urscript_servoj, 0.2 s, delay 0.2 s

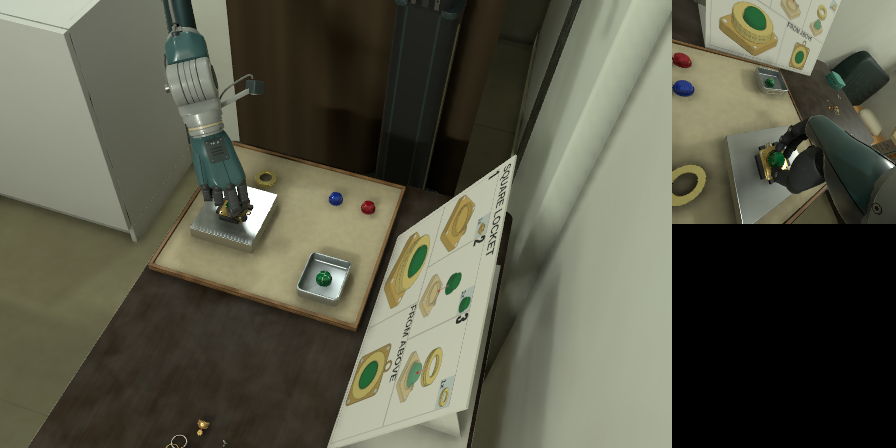R joints 54 46 -85 84 77 -31 -18, 548 -127 60, 0 -1 -100, 61 79 -1, 20, tips 15 28 124, 24 63 125, 7 61 124, -10 43 58, -22 41 53. Torso joints 773. Base. Camera 1157 338 901, -59 -25 -77, -44 90 4
servoj([0.9464, 0.8044, -1.4845, 1.4721, 1.3470, -0.5474, -0.3112])
rq_move(203)
set_thumb([0.015, 0.028, 0.124])
set_index([0.024, 0.063, 0.125])
set_middle([0.007, 0.061, 0.124])
set_ring([-0.010, 0.043, 0.058])
set_little([-0.022, 0.041, 0.053])
set_torso([0.773])
set_base([0.000, 0.000, 0.0000])

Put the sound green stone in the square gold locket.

servoj([0.9649, 0.8186, -1.4757, 1.4914, 1.4044, -0.5809, -0.3828])
rq_move(123)
set_thumb([0.015, 0.013, 0.124])
set_index([0.024, 0.080, 0.125])
set_middle([0.007, 0.083, 0.125])
set_ring([-0.010, 0.041, 0.062])
set_little([-0.022, 0.041, 0.055])
set_base([0.000, 0.000, 0.0001])
